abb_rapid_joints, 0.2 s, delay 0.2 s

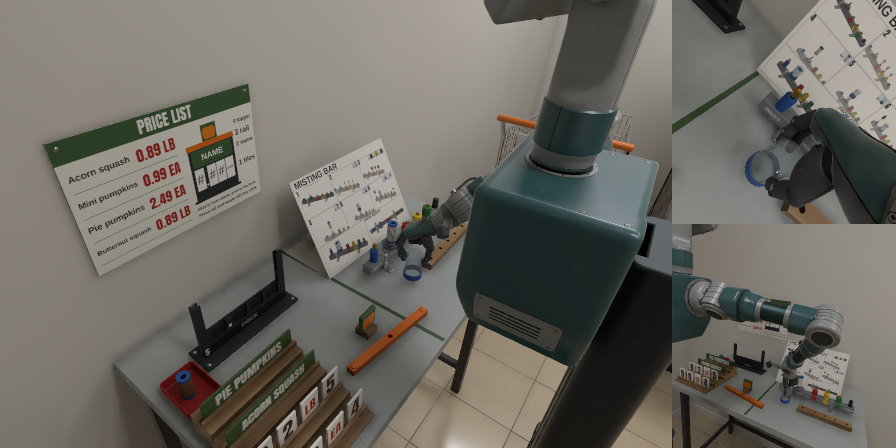R joints 52 87 -104 116 7 -24 78, 367 -343 87, -1 -1 -100, 99 15 -1, 41, tips 15 18 124, 24 74 125, 6 73 125, -10 40 60, -21 39 54. Torso joints 887. Base. Camera -9 523 833, 49 -66 -57, -80 -60 0
MoveAbsJ [52.4,87.2,-103.5,116.1,6.6,-24.3,77.7], vmax, fine, tool0;
g_MoveTo 40.6;
Set_thumb [15.3,17.9,124.2];
Set_index [24.3,74.0,125.3];
Set_middle [5.8,73.1,125.1];
Set_ring [-9.5,39.9,60.5];
Set_little [-20.6,39.2,54.5];
Set_torso [886.7];
Set_base [0.0,0.0,0.0];

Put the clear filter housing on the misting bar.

MoveAbsJ [56.6,90.3,-102.1,113.5,48.3,-13.9,25.8], vmax, fine, tool0;
g_MoveTo 25.7;
Set_thumb [17.2,41.8,118.5];
Set_index [22.8,60.4,122.4];
Set_middle [5.5,60.8,121.4];
Set_ring [-10.4,40.8,56.7];
Set_little [-21.0,40.2,52.1];
